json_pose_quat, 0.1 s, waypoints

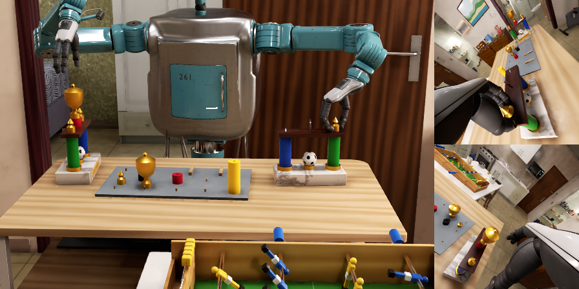R 462 -328 317, 0 0 -100, 100 0 0, 96, tips 15 -12 123, 21 106 124, 4 106 125. L 476 473 165, -1 1 -100, -61 80 2, 22, tips 15 -29 124, 24 -66 125, 6 -66 124. Base. Camera 2275 472 617, -94 -18 -27, -19 98 -1
{"right": {"position": [0.462, -0.328, 0.317], "rotation": [0.000, 0.707, 0.707, 0.000], "gripper": 0.096, "thumb": [0.015, -0.012, 0.123], "index": [0.021, 0.106, 0.124], "middle": [0.004, 0.106, 0.125]}, "left": {"position": [0.476, 0.473, 0.165], "rotation": [0.005, 0.319, -0.948, -0.007], "gripper": 0.022, "thumb": [0.015, -0.029, 0.124], "index": [0.024, -0.066, 0.125], "middle": [0.006, -0.066, 0.124]}, "base": [0.000, 0.000, 0.000]}

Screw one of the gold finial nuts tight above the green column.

{"right": {"position": [0.462, -0.329, 0.317]}, "left": {"position": [0.477, 0.471, 0.166], "rotation": [0.000, 0.508, -0.861, -0.002], "gripper": 0.024, "thumb": [0.015, -0.027, 0.124]}, "base": [0.000, 0.001, 0.000]}
